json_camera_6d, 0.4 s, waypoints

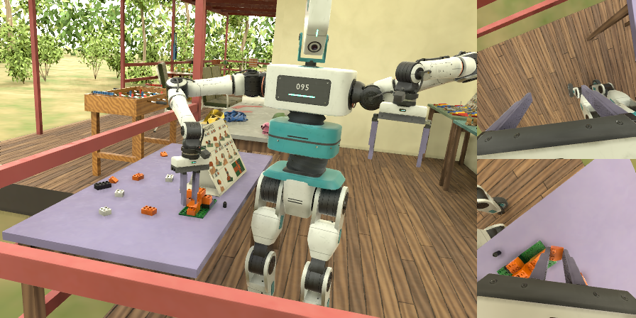R -179 152 1460, -7 96 26, -84 8 -54, 31. L 476 -1 1238, -7 96 26, -91 -17 39, 128. Base. Camera 618, 7 -96 -26
{"right": {"position": [-0.179, 0.152, 1.460], "rotation": [0.544, 0.254, -0.800, -0.836, 0.082, -0.542], "gripper": 0.031}, "left": {"position": [0.476, -0.001, 1.238], "rotation": [-0.419, 0.211, -0.883, -0.905, -0.172, 0.388], "gripper": 0.128}, "base": [0.000, 0.000, 0.000]}

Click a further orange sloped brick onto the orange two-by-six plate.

{"right": {"position": [-0.164, 0.130, 1.483], "rotation": [-0.075, 0.254, -0.964, -0.995, -0.085, 0.055], "gripper": 0.000}, "left": {"position": [0.476, -0.001, 1.238], "rotation": [-0.419, 0.211, -0.883, -0.905, -0.172, 0.388], "gripper": 0.128}, "base": [0.000, 0.000, 0.000]}
